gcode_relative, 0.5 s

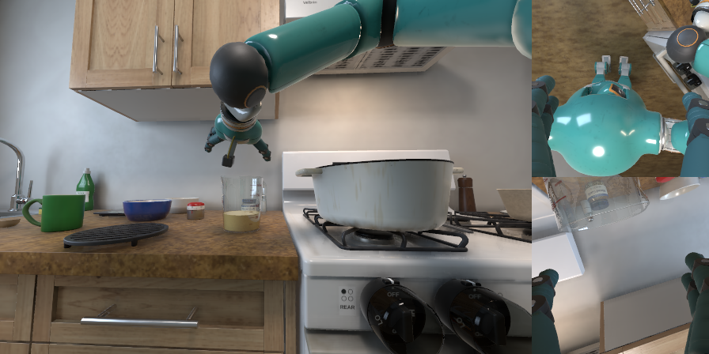R 536 -306 205, 82 -54 -18, 57 80 20, 126, tips 0 -75 146, 12 74 147, -12 74 147. L 300 -49 402, 0 0 -100, 0 -100 0, 126, tips 0 75 145, 12 -74 147, -12 -74 147. Camera 165 -60 107, 74 -67 7, -67 -74 0

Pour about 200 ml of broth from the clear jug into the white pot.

T1 G91 G1 X-11.3 Y-6.6 Z-44.7 A-2.5 B18.2 C5.7 S126.1
